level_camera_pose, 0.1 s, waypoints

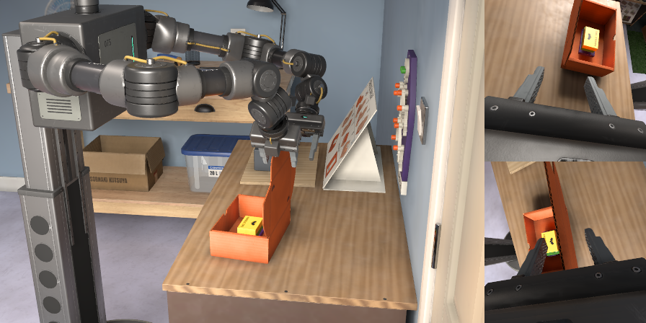R 82 542 1413, 14 82 56, 95 4 -29, 60. L 147 611 1634, -23 70 -68, -95 -2 30, 65. Base. Camera 785, -1 36 93, 100 2 0
R521636603514582556595504471060 L537653658477570432405498530065 B500500500

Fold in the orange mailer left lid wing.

R521635603 L547652655476567430405496530065
